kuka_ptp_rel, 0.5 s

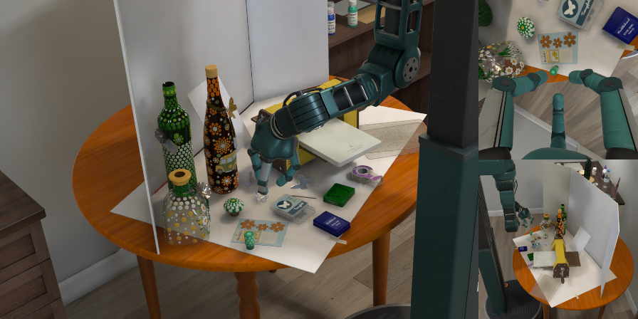R joints -93 -2 98 -53 -94 -93, 188 297 168, 23 4 -97, -97 -1 -23, 37, tips 0 -27 152, 23 13 152, -23 13 152. Torso joints 840. Camera -858 1169 1074, 68 -52 -53, -64 -76 -8

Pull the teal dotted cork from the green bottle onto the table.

PTP_REL {A1 -0.76, A2 -0.63, A3 1.64, A4 -0.68, A5 -1.12, A6 -0.41}
GRIP(36.9)
